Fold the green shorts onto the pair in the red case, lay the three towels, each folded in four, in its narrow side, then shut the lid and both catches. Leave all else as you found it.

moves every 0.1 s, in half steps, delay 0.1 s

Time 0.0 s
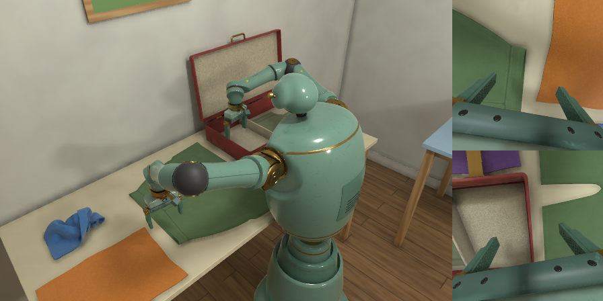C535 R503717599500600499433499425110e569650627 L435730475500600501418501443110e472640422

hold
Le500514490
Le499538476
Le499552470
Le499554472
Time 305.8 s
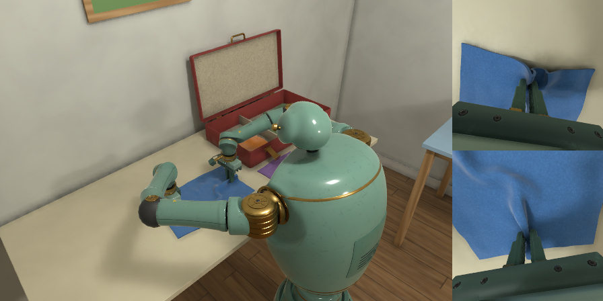C535 R494753554500600500432500574011e562676566 L434753504500600500439500579007e439680434

R500448500500500498500 L500448498
R498446500 L500446500498500500500
R500442498 L500444500
R502442500 L500442502
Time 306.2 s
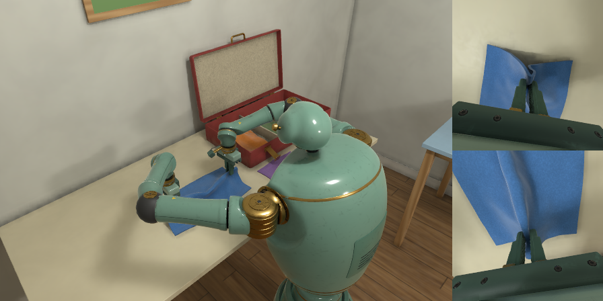C535 R494741554500600500432500574011e563669566 L434741504500600500439500580007e439675433

R500442502504500502500 L500442502504498502500
R496444504508502506500 L498444504508498506500
R492446510511504511500 L490448509511498511500
R487450517513504513500 L485450517513498513500
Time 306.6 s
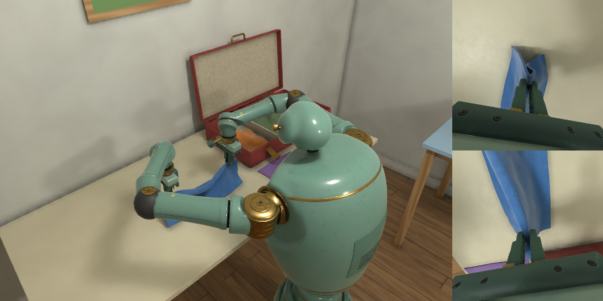C535 R493729554497600504433495574011e565661567 L434728505497600504439495579007e439669431

R481456523515502513500 L481454523515498511500
R477458529515502513500 L477458529515496511500
R476462531515502511500 L474464531513496511500
R479468529513502511500 L477470529513498511500
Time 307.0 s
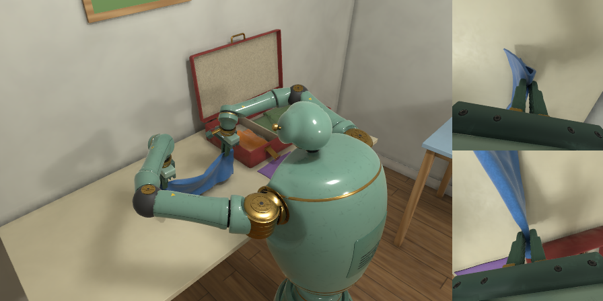C535 R489719560488598515436480574011e566655566 L429719510488598515438481576007e439665430

R481474527510502508500 L479474525511498511500
R483478521508502508500 L483478521510498508500
R491488512 L491486512
R498496504
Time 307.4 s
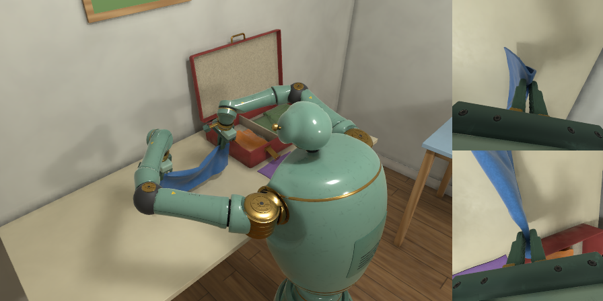C535 R485714565481596522439471573011e566652565 L425713516481596522438471573007e439664432

R500498500502500500500 L500500500
hold
hold
hold
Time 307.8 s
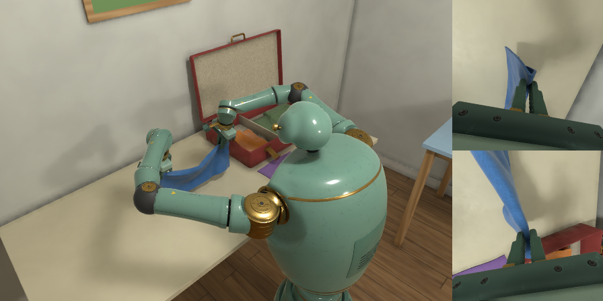C535 R484713566481596523439470573011e566652565 L425713516481596522438471573007e439664432

hold
hold
hold
hold
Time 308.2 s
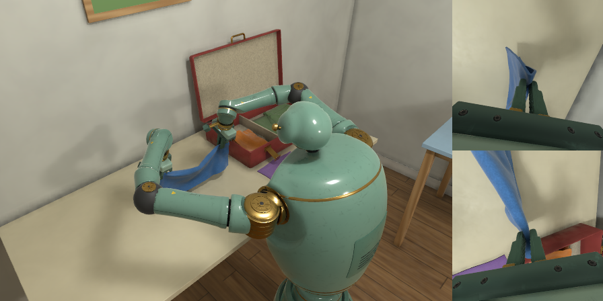C535 R484714566481596523439470573011e566652565 L425713516481596522439471573007e439664432

hold
hold
hold
hold
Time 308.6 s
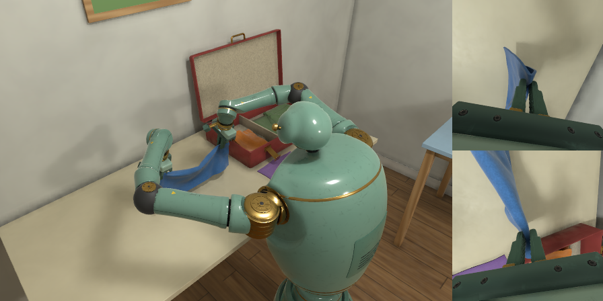C535 R484714566481596523439471573011e566652565 L425713516481596522438471573007e439664432

hold
hold
hold
hold
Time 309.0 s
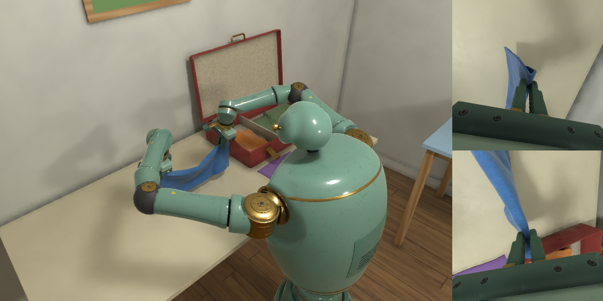C535 R484714566481596523439471573011e566652565 L425713516481596522438471573007e439664432

hold
hold
hold
hold
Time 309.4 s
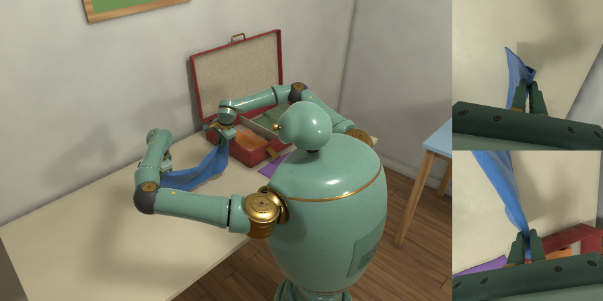C535 R484714566481596523439471573011e566652565 L425713516481596522438471573007e439664432

hold
hold
hold
hold
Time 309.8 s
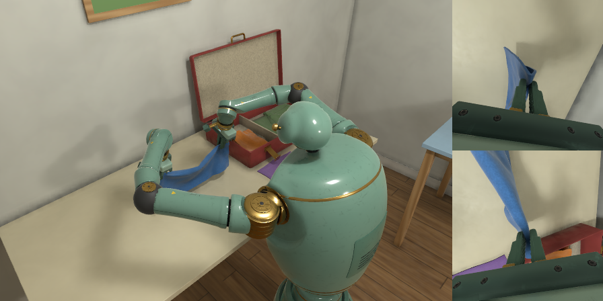C535 R484714566481596523439471573011e566652565 L425713516481596522438471573007e439664432

hold
hold
hold
R496504506 L496502506502500502500
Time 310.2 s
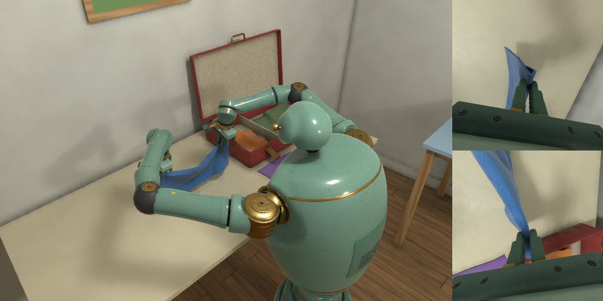C535 R484714566481596523439471573011e566652565 L425713516481596522438471573007e439664432

R489510513502500502500 L489506513504500502500
R487512515504500504500 L487510515504500502500
R489512515504500504500 L487512515504500504500e502500508
R489510513504500504500 L489512513506500504500e500504506
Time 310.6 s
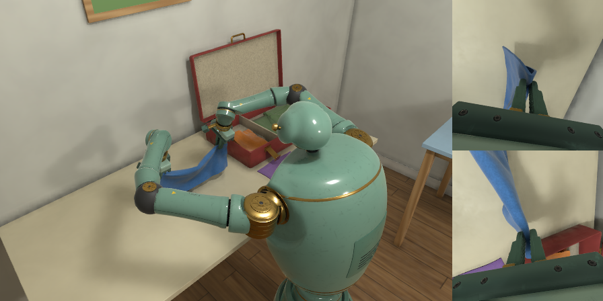C535 R482716569480595525439468573011e565654565 L422716519479595524439468573007e439665434

R489512513504500504500 L491512512506500504500
R491516512504500504500 L492514510506502504500
R494514510506500504500 L492512510506502504500
R496514508506500504500 L494514508506500504500
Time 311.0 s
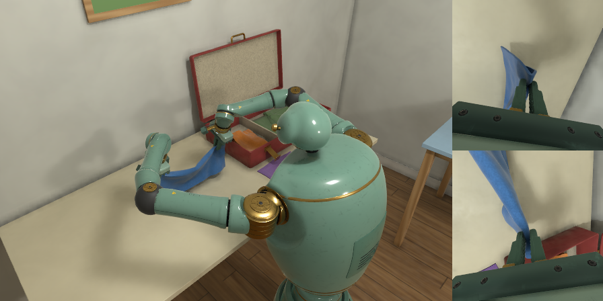C535 R480719571477594527440465572011e564656565 L420718521477593527441464572007e439667434

R496516504506500504500 L498516506506500504500
R498518502506500504500 L500516502506500504500
R500518498506500504500 L500516498508500504500
R506516492506500506500 L506516490508500506500
